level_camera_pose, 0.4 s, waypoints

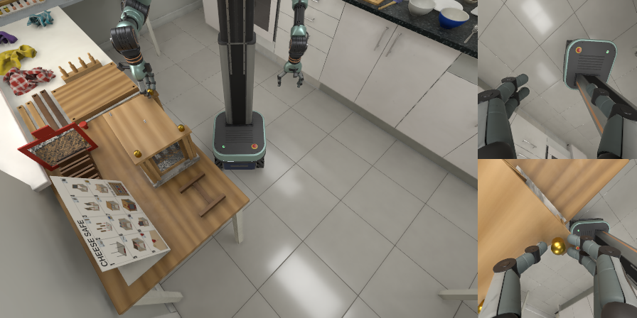R -391 692 751, 0 100 1, 2 -1 100, 30, tips 0 -24 146, 12 23 147, -12 23 146. L 263 905 1020, 0 100 0, -100 0 0, 90, tips 0 54 145, 12 -53 147, -12 -53 147. Base. Camera 1734, -2 86 51, 100 2 0
R402673438500600501502499600030t500500500i500500500m500500500 L566726505500600500400500500090t500500500i500500500m500500500 B500500500

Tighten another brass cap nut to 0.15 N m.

R402673438500600500498500600030 Lt500500501
